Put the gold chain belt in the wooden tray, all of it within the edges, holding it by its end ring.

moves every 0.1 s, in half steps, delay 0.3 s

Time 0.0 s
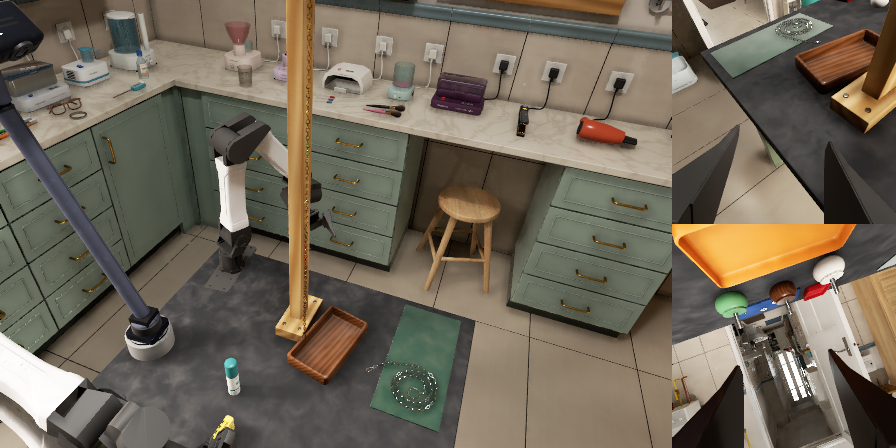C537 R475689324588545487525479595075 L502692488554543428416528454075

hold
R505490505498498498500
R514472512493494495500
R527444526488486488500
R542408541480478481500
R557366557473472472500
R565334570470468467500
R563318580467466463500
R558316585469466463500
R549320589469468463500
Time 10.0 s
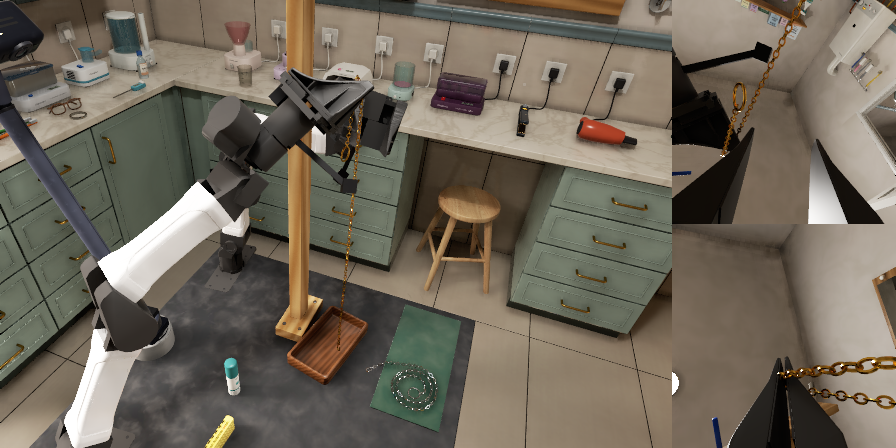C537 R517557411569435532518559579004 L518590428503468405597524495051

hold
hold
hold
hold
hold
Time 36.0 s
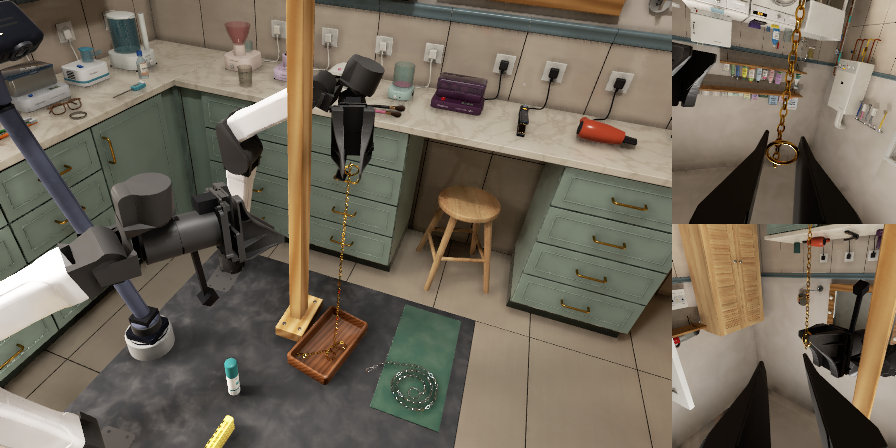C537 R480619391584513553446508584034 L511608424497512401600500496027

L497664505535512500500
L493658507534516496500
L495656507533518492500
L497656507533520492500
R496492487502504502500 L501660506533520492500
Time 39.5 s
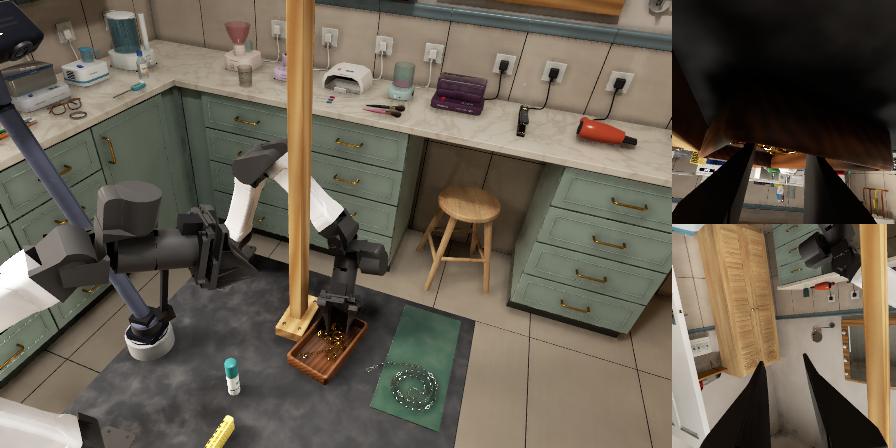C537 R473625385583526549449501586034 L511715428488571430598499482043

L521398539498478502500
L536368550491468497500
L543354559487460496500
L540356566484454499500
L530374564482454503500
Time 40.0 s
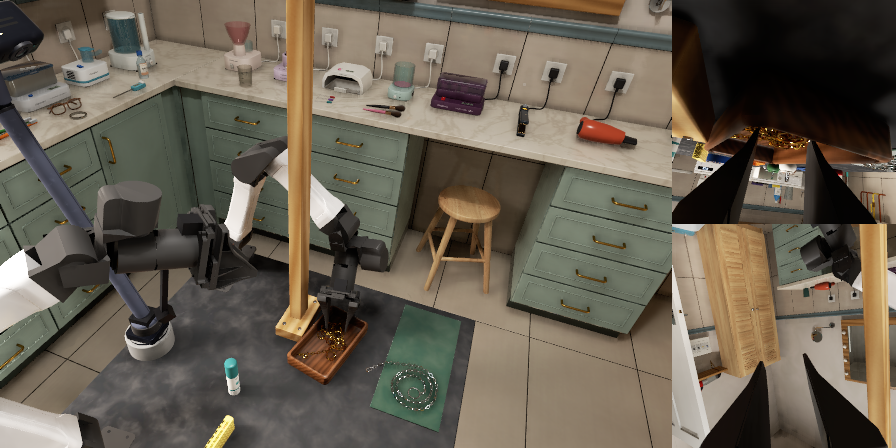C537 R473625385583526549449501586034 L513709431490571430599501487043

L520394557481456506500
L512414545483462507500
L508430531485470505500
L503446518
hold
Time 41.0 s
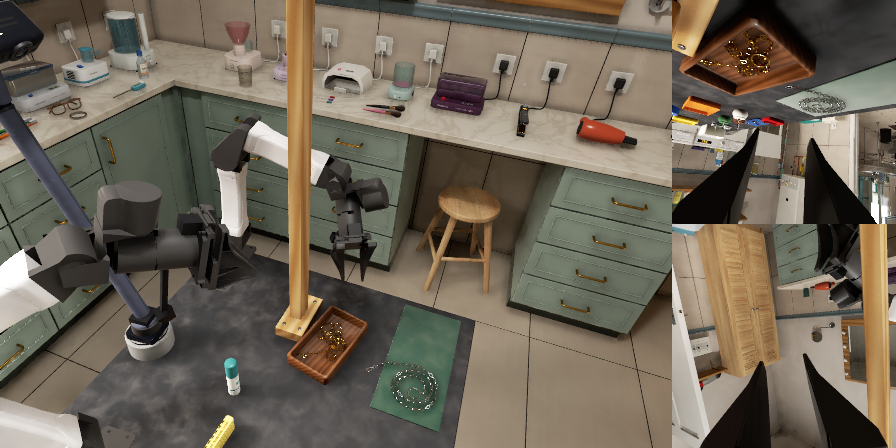C537 R473625385583526549449501586034 L520686445515564424598501519043

hold
hold
hold
hold
hold
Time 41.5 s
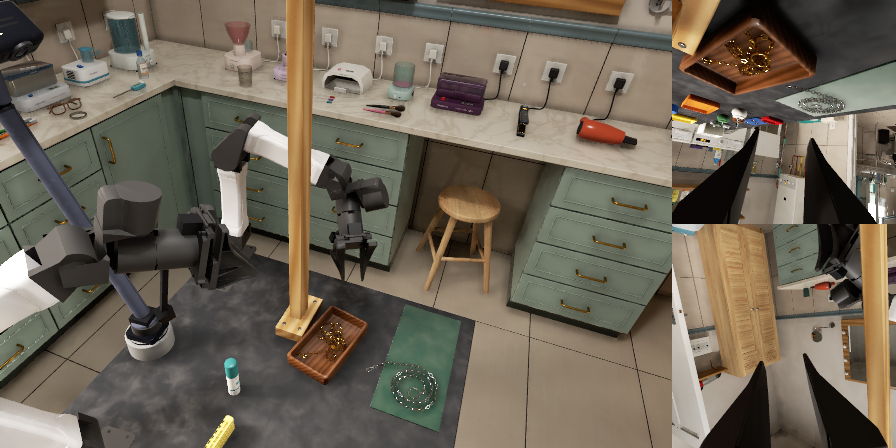C537 R473625385583526549449501586034 L520686445515563424598501520043

hold
hold
hold
hold
hold
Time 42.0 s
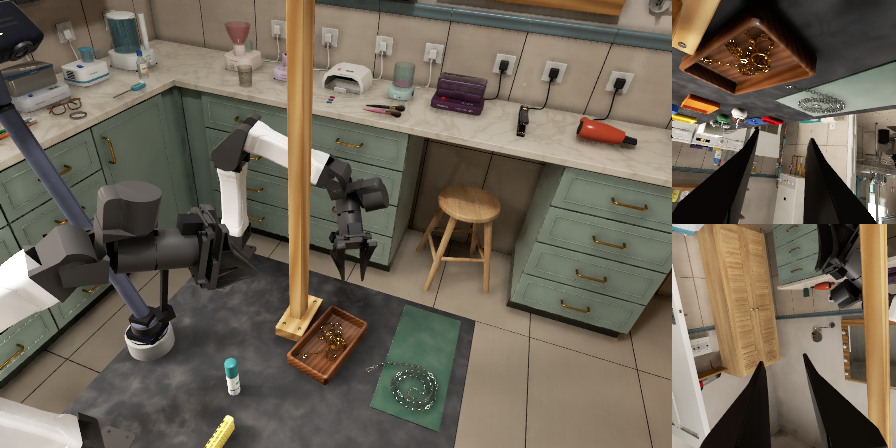C537 R473625385583526549449501586034 L520686445515563424598501520043

done
